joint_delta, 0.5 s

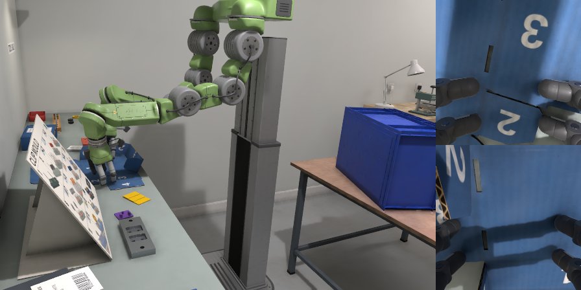R joints -16 7 29 71 42 -124 -35, 550 -68 20, 14 2 -99, -7 100 1, 88, tips 18 -52 147, 18 51 147, -18 52 146, -18 -52 147. L joints 2 18 48 23 55 -117 -38, 577 142 10, -10 -28 -96, -25 94 -25, 48, tips 18 32 131, 18 -32 131, -18 -32 130, -18 36 131. Torso joints 824. Base. Camera 683 1349 505, -40 -87 -29, -92 40 5

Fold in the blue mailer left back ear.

R493500486499475524494503t501502500i500504501m500500500r500499501 L520443568525567489497501i500500500m500500500r500492500 T499 B500500500
